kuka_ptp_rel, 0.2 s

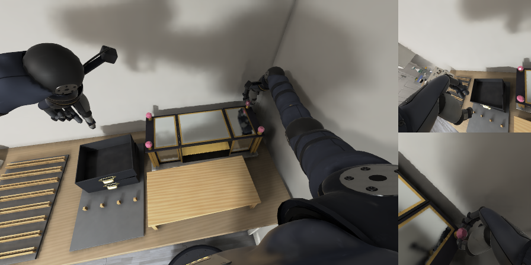R joints 42 36 -3 40 40 -59 -23, 625 -552 204, -10 1 -99, 99 -10 -10, 21, tips 15 28 124, 24 65 125, 6 64 125, -10 40 66, -21 39 59. L joints 99 28 -92 110 63 -103 107, 530 101 475, 0 0 -100, -87 -50 0, 29, tips 15 -25 124, 24 -68 125, 7 -69 125, -10 -40 66, -21 -39 60. Torso joints 922. Base. Head -25 52. Camera 118 -32 827, 56 -26 -79, -43 -90 0

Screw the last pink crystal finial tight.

R: PTP_REL {A1 -3.06, A2 -0.88, A3 -0.20, A4 6.08, A5 -9.66, A6 -0.52, A7 20.33}
R: GRIP(5.0)
R: SET_thumb({thumb_x 2.4, thumb_y 15.1, thumb_z -7.1})
R: SET_index({index_x -1.1, index_y -6.9, index_z -2.8})
R: SET_middle({middle_x -0.2, middle_y -6.5, middle_z -3.1})
R: SET_ring({ring_x 0.0, ring_y 0.0, ring_z -1.0})
R: SET_little({little_x 1.0, little_y 0.0, little_z -1.2})
L: PTP_REL {A1 0.00, A2 0.11, A3 0.01, A4 0.10, A5 -0.01, A6 0.02, A7 0.00}
L: GRIP(29.0)
